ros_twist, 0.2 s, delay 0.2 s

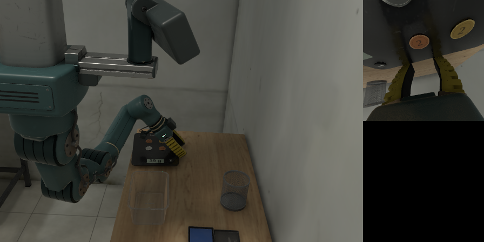R 287 483 24, 64 9 -76, -12 99 1, 50. Base. Camera 295 -646 775, -1 87 -49, 100 4 5

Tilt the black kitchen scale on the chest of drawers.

twist: {linear: {x: -0.049, y: -0.021, z: 0.008}, angular: {x: 0.02, y: -0.02, z: -0.11}}
gripper: {position: 0.070}
cmd_vel: {linear: {x: 0.000, y: 0.000}, angular: {z: 0.00}}
